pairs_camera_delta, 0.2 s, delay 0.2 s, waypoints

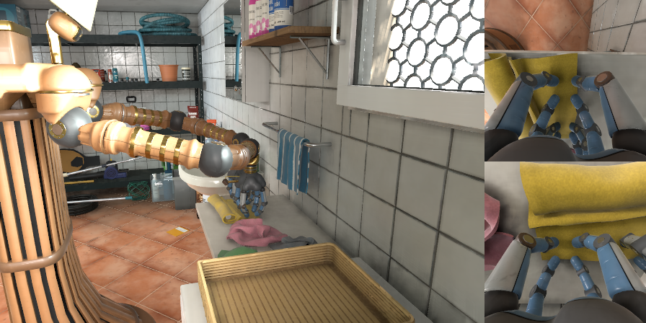R 36 216 1516, 1 97 26, 49 -23 84, 42, tips 0 -31 179, 31 0 179, 0 30 179, -30 0 179. L -2 182 1650, 1 97 25, 49 -22 84, 42, tips 0 31 179, 31 0 179, 0 -31 179, -30 0 179. Base. Camera 611, -1 -97 -25

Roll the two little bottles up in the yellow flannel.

R: position x=-1 y=+1 z=+1 rotation rx=+0.0 ry=+0.0 rz=+0.0 grip=-1 thumb thumb_x=+0 thumb_y=+1 thumb_z=+0 index index_x=-2 index_y=+0 index_z=+0 middle middle_x=+0 middle_y=-1 middle_z=+0 ring ring_x=+1 ring_y=-1 ring_z=+0 | L: position x=+0 y=+2 z=+1 grip=-2 thumb thumb_x=+0 thumb_y=-1 thumb_z=+0 index index_x=-1 index_y=+0 index_z=+0 middle middle_x=+0 middle_y=+2 middle_z=-1 ring ring_x=-1 ring_y=+0 ring_z=+0
